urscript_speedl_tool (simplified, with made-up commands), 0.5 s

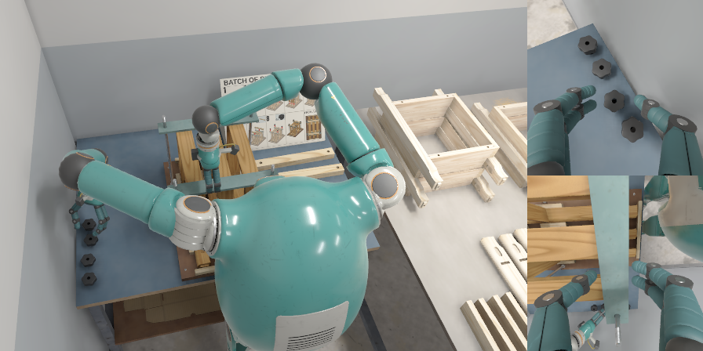R -86 1020 841, 2 100 -1, 25 -1 -97, 49, tips 0 -35 145, 12 31 147, -12 31 146. L -489 1276 831, -16 83 -54, -96 0 29, 53, tips 0 36 145, 12 -35 146, -12 -34 147. Base. Camera 1360, 5 76 65, 100 -7 0

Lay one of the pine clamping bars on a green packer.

right: speedl(in_tool([0.102, -0.067, -0.058, 0.04, -0.13, -0.09]), a=5)
right: rq_move(167)
right: set_thumb([0.000, 0.014, -0.001])
right: set_index([0.000, -0.009, -0.001])
right: set_middle([0.000, -0.008, 0.001])
left: speedl(in_tool([0.000, 0.000, 0.000, 0.00, 0.00, 0.00]), a=5)
left: rq_move(147)
left: set_thumb([0.000, 0.000, 0.000])
left: set_index([0.000, 0.000, 0.000])
left: set_middle([0.000, 0.000, 0.000])
set_base([0.000, 0.000, 0.000])
